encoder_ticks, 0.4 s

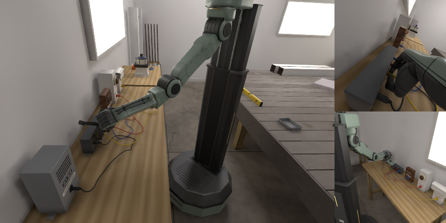R joints 6 46 37 -46 -96 129, 697 -236 38, 14 -30 -94, -63 -77 14, 0, tips 22 44 128, 24 68 132, 8 54 76, -13 51 68. Torso joints 651. Base. Camera 989 547 627, -62 -61 -49, -72 70 4
2112,2568,2470,1521,954,3512,0,22,44,128,24,68,132,8,54,76,-13,51,68,651,0,0,2048

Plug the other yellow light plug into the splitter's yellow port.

2117,2633,2342,1522,1007,3552,0,27,70,111,31,41,112,8,54,76,-13,51,67,651,0,0,2048
